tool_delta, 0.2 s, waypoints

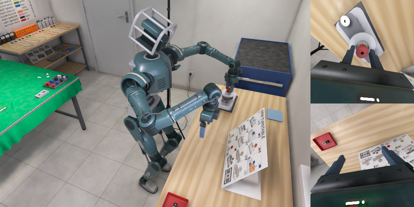R 224 720 728, 0 100 0, 51 0 86, 110. L 532 910 1324, 0 100 1, 27 1 -96, 44. Base. Camera 1037, -2 61 79, 100 3 0

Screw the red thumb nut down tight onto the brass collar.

R500500500 L500500501500499442500 B500500500
